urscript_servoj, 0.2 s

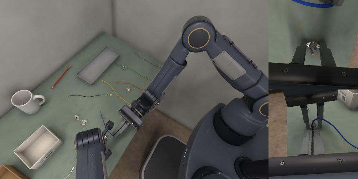R joints -12 70 1 101 111 50 4, 462 152 903, 20 94 -28, 98 -21 0, 2. L joints 34 53 39 99 114 -56 -54, 481 240 863, 0 -1 -100, -100 9 0, 26. Torso joints 571. Camera 359 269 1548, 21 -47 -86, -84 -53 8
servoj([-0.2127, 1.2266, 0.0165, 1.7652, 1.9352, 0.8689, 0.0734]) # right
rq_move(250) # right
servoj([0.5911, 0.9250, 0.6743, 1.7268, 1.9927, -0.9731, -0.9472]) # left
rq_move(195) # left
set_torso([0.571])

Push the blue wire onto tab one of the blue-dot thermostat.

servoj([-0.2133, 1.2280, 0.0169, 1.7642, 1.9361, 0.8686, 0.0726]) # right
rq_move(254) # right
servoj([0.6819, 0.9397, 0.7376, 1.7049, 2.0752, -0.9548, -1.0664]) # left
